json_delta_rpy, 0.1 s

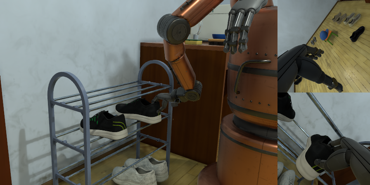R 64 -499 472, -1 -45 -89, -3 -89 45, 11, tips 13 29 104, 17 61 104, 3 44 104, -10 52 101. L 492 -24 806, 0 0 -100, -100 0 0, 81, tips 13 10 103, 18 -89 104, 3 -89 105, -11 -90 102. Camera 1040 142 832, -77 -59 -23, -61 79 2

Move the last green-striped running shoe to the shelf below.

{"right": {"position": {"x": -0.7, "y": -5.5, "z": -5.5}, "rotation": {"roll": 0.9, "pitch": 0.1, "yaw": 0.2}, "grip": 0.00}}
